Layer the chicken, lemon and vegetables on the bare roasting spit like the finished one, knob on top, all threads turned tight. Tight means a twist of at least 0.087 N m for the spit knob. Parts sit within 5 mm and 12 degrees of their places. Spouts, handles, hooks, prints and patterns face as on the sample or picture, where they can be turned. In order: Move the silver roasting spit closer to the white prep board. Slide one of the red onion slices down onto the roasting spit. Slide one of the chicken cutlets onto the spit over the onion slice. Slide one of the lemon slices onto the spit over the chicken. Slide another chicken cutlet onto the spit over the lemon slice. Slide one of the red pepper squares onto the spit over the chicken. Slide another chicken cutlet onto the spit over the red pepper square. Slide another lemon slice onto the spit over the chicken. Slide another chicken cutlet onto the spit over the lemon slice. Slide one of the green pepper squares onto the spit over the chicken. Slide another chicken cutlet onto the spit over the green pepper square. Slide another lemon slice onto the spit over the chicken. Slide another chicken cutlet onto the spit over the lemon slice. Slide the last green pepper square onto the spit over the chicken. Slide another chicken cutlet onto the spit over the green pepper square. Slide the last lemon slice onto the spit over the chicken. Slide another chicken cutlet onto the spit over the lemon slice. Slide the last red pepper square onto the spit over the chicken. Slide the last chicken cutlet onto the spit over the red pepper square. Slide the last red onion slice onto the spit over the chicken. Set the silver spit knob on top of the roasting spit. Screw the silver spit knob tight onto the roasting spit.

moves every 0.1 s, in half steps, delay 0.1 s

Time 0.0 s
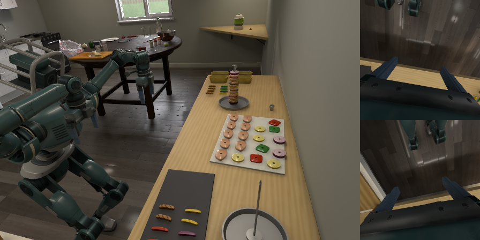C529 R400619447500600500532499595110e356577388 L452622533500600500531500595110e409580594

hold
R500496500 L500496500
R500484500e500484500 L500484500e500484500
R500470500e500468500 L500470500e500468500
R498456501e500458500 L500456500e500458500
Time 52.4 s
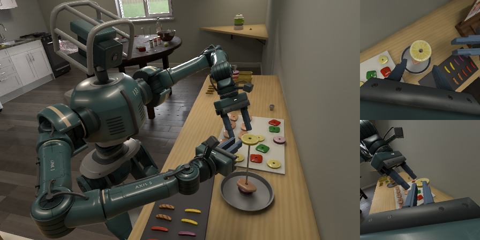C529 R539604397574503567567500426014e428599339 L545612419522588457411500455065e538570517

R564504558 L481562584505522503500
R554510549 L491566583507520502500
R533524530e536512527 L500568581507520502500
R516538516 L507568580505522503500
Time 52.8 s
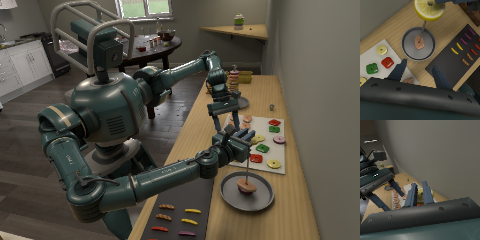C529 R554606410574504568568500426014e444601349 L541627440513590458404500471065e532583540

R505550503 L510570580505522503500
R500560500 L512568579506522500500
R500582500 L513570581506522500500
R502602499 L513570581506520500500
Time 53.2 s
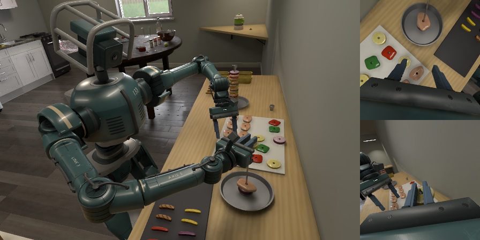C529 R555617411574503567567500426014e444610351 L542643458505591460401500488065e521591554

R502612499 L512570579506520500500
R502616499 L512570579507522499500
R500614500e498566535 L512566576507522499500
R499612498e502556537 L511560569504518499500
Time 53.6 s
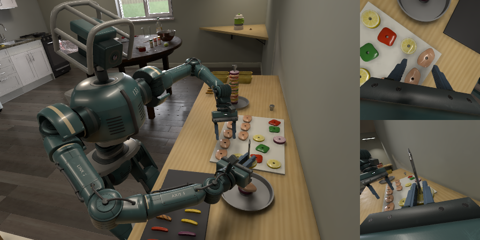C529 R555640411574503568568500426014e444625358 L545658475499593464400500503065e512594562

R499600498497500505500 L508544550503512500500
R502582499492500509500 L504526530503508500500
R502556499491500511500 L503512513
R500532500492502509500
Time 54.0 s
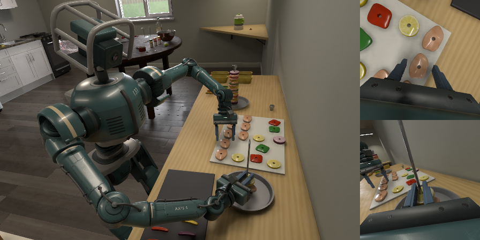C529 R555657411573507568568500427014e445631363 L546666485496594465401500511065e509594564

R500514497
hold
L500500500
hold
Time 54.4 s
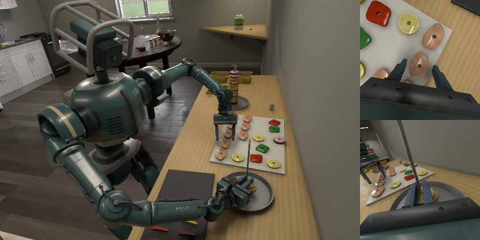C529 R555660411573512567567500426014e445630363 L546666485496594466401500512065e509594564

hold
hold
R500510497 L500516497500506500497
L500530497500508500500
R500512500 L502530499500506500500
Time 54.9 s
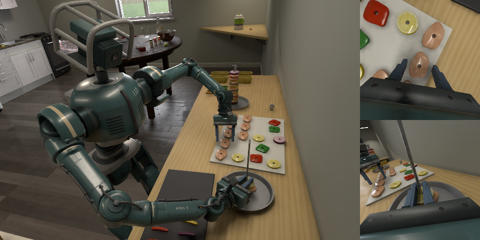C529 R555660411573512567567500426014e445630363 L546669485495594466401500515062e511594563

L501524502500502500497
L500514500
L500506500500500500497
hold
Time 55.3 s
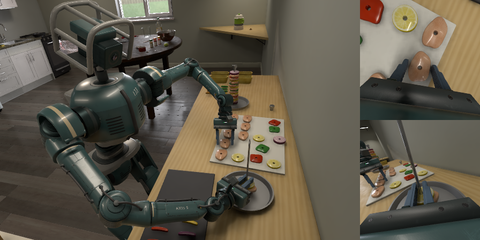C529 R555660411574512567567500426014e445630363 L546672485495594466401500516056e511594563

L502502499500500500497
hold
L502502499500500500497
hold
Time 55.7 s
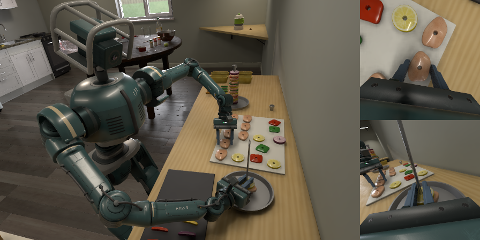C529 R555660411574512567567500426014e445630363 L546672485495594466401500516051e512594563

hold
R502514499
R502518499
hold
R499518498
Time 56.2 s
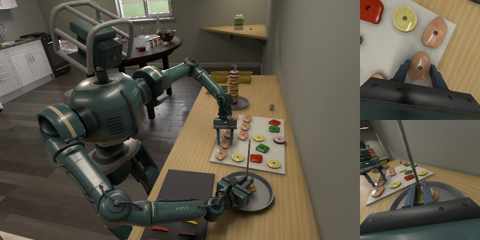C529 R555660411573511567567500426014e445630364 L546672485495594466401500516051e512594563

hold
hold
R497496497 L502478499
R492472491 L502454490500498500500e488506505
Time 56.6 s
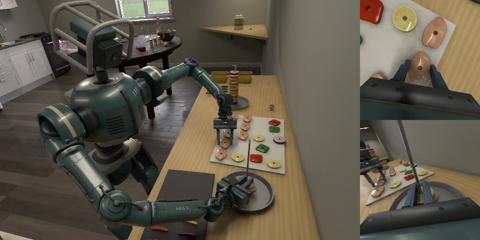C529 R555660411574511567567500426014e445630363 L546672485495594466401500516051e512594563

R480440480506498492500 L503436469500486500500
R468418472513498487500 L502428449500476500500
R466412469509500489500 L502426433500470500500
R467406470 L504424426500466500500
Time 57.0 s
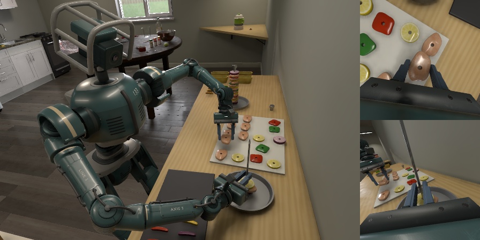C529 R551650407574506567568500426014e440628357 L546660479498594466400500507051e512594562

R468404472e468434446 L505424425500466500500
R468406472e469428450 L504424424500466500500
R468406472e467430457 L503424422500466500500
R468408472e468434465 L503426422500466500500
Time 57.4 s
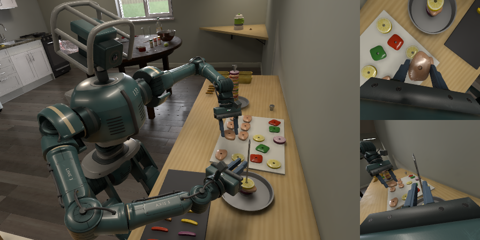C529 R544629401574503567567499426014e432616345 L547643462507594466402500482051e523590553

R470412473e470438470 L504428421500466500500e548450423
R472422476498498501500e474446478 L503430419500466500500
R480444483e480460485 L503430419500466500500
R488464489e488472492 L503430419500466500500
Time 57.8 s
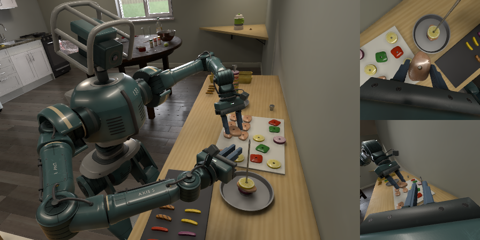C529 R538610395574504567567500426014e426602338 L548627445515594469409500457051e533580536

R495486497 L504436424500468500500
L503442429499472498500
L502458449497478500500
L500476469498486501500
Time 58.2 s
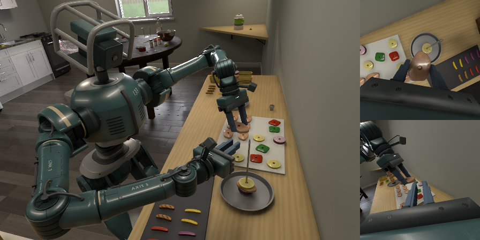C529 R536605394574504568568500426014e424598337 L549611427522594474423500436051e538568514

L501490486500494500500
hold
hold
hold
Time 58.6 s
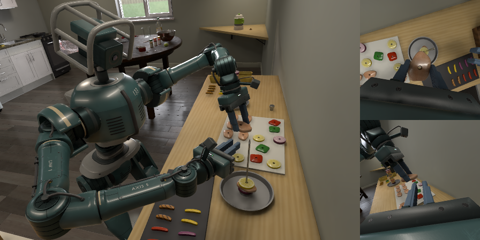C529 R536605394574504568568500426014e424598337 L549609424523594475426500432051e538566512

L500500500
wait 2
L505500481
L511500460
L512502443
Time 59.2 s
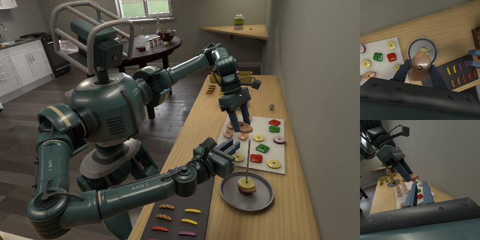C529 R536605394574504568568500426014e424599337 L550609421523594475426500432051e538566511

L514504439
L510506450
L507510465
L504512483
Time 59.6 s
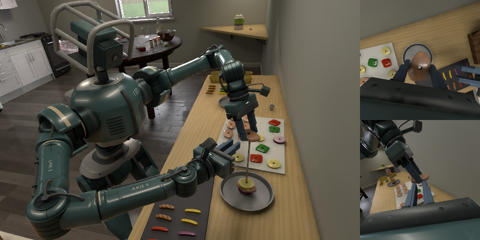C529 R536605394574504568568500426014e424599337 L553611409523594475426500432051e539566497

L502514496
hold
hold
L500502500
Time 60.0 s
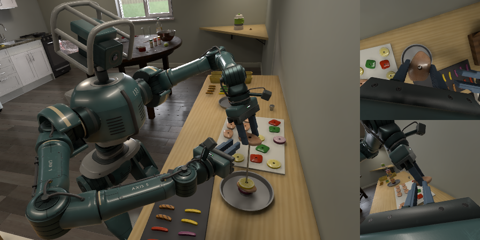C529 R536605394574504568568500426014e424598337 L553613409523594475426500432051e539567497

hold
hold
hold
L500502500500500500515
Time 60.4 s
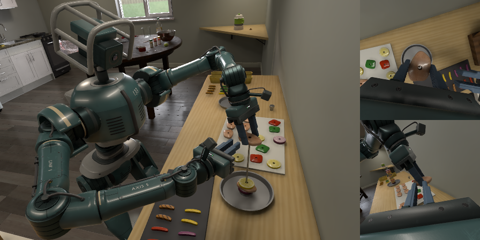C529 R536605394574504568568500426014e424599337 L553613409523594475426500432051e539567497

hold
hold
L500498500
L501480502
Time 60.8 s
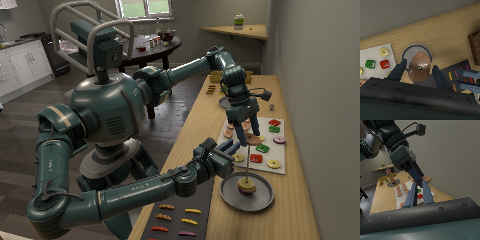C529 R536605394574504568568500426014e424599337 L553613409523594475426500432066e539567497

L501464507
L505466527499496498500
R504500502 L510478552499490498500e496488551
R518498516 L516494578497486497500
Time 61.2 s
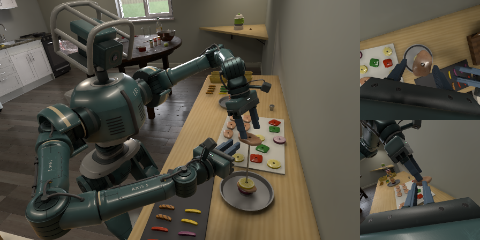C529 R536605394574504568568500426014e424599337 L554607414525594475429500430066e538564502

R537496534 L521508597496484495500
R555496550 L527524600495482497500
R566498560 L529538596496480495500
R563504557 L529556585497480497500
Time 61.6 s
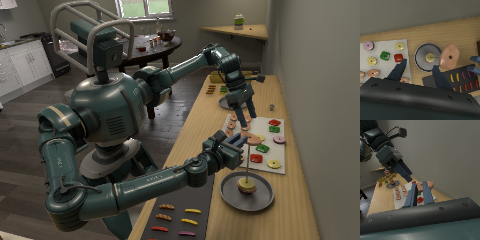C529 R547604404573504568568500427014e436599344 L559611436532592476439500421066e537570523

R553510547 L532570572497482497500
R536524530 L535582557498482494500
R517536514 L533592543498480494500e491534533
R505548503 L532598528498480494500e497528515
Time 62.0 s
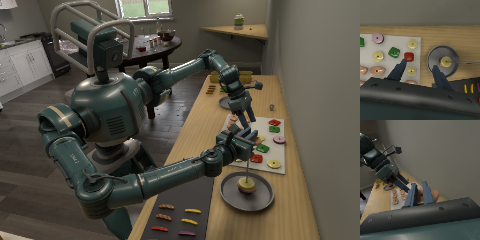C529 R556608411573503568568499426014e445602350 L566629449538590479451500413066e534579535

R501568502 L531602518498482494500e502528506
R503600500500500503500 L534604513497482497500
R502618499 L535602510497480497500
R502630499e496576527 L531598508498482494500
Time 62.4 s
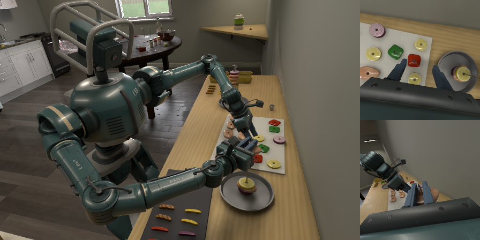C529 R556622411573502568568499427014e444614353 L573651453544588483464500407066e536586533

R502630499e497572531 L526588507498484494500
R502632499e497570537 L521566506499488496500
R502626499500502503500e498564541 L514540504499492498500
R502608499 L507520502
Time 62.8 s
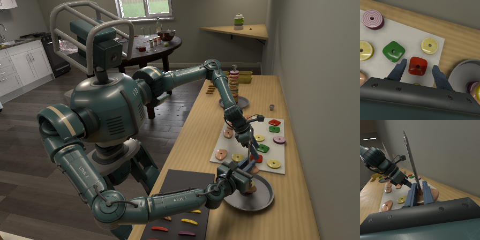C529 R556645411573502568568499427014e444628360 L576665454548586486473500404066e537590530

R502588499
R502570499
R502556499
R502540499
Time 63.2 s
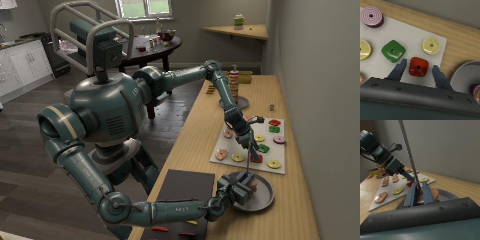C529 R556656411573501568568500427014e445633366 L577666454548586486473500404066e538590530

hold
hold
hold
hold
L504504499
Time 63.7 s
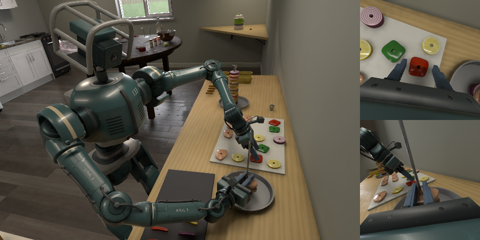C529 R556656411573501568568500427014e445633366 L577666454548586486473500404066e537590530

L506504498
L504504499
hold
hold
R502530499 L504518499500504500497
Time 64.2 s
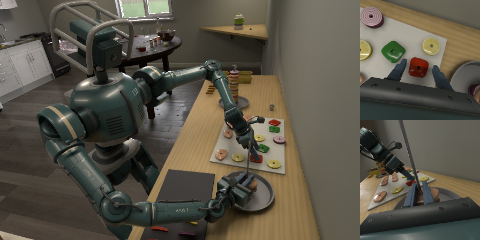C529 R556656411573501568568500427014e445633366 L577666454548586486473500404066e538590530

R502534499 L506532498500506500496
L504532499
L503524497501502502497
L503514497
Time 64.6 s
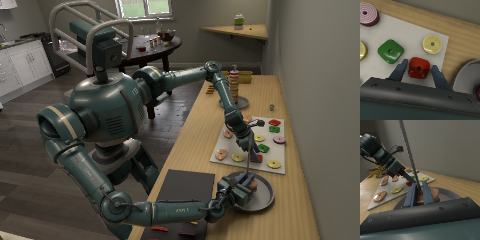C529 R556656412573501568568500427014e445634366 L577670454548586485471500404062e538592529

L503508500500500500497
L503504500
L503504500500500500497
hold
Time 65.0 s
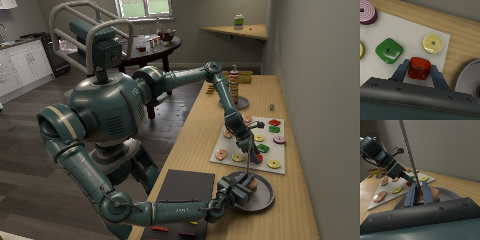C529 R556656412573501568568500427014e445634366 L577672454548586485470500405056e538593528

R500534497
R500538497
R500542497 L503504500501500502497
R500542497 L504504499501500502509
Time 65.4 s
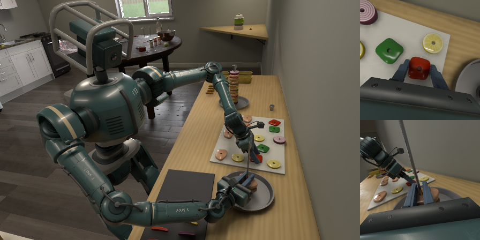C529 R556657412573501568568499427014e445634367 L577672454548586485470500405053e538593528

L504504499500500500497
hold
hold
hold
